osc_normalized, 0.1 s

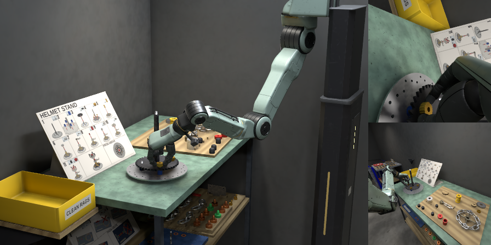R 416 548 65, 27 -32 -91, 82 58 3, 9, tips 19 37 148, 21 76 150, 8 54 76, -14 51 68. Camera -607 2163 763, 48 -84 -27, -87 -49 0

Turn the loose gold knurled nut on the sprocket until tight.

[0.001, -0.002, -0.001, -0.003, -0.001, -0.197, 1.00, -0.001, -0.008, 0.003, 0.000, 0.000, 0.000, 0.000, 0.000, 0.000, 0.000, 0.000, 0.000]
